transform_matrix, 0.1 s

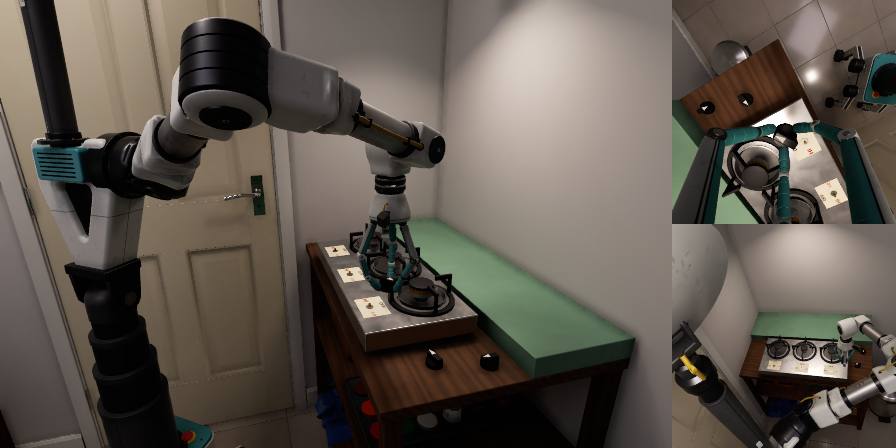R 174 -629 958, 0 0 -100, 41 91 1, 29, tips 0 -20 199, 18 11 199, -19 11 199. Base. Camera -526 -797 1335, 88 36 -32, 36 -93 -3
matrix: -0.913 0.409 0.003 0.174 0.409 0.913 0.005 -0.629 -0.001 0.005 -1.000 0.958; gripper: 0.029; thumb: 0.000 -0.020 0.199; index: 0.018 0.011 0.199; middle: -0.019 0.011 0.199
base: 0.000 0.000 0.000

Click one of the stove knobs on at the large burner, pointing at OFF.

matrix: -1.000 0.003 0.004 0.218 0.003 1.000 0.010 -0.586 -0.004 0.010 -1.000 0.944; gripper: 0.014; thumb: 0.000 -0.009 0.196; index: 0.003 0.002 0.194; middle: -0.004 0.003 0.194
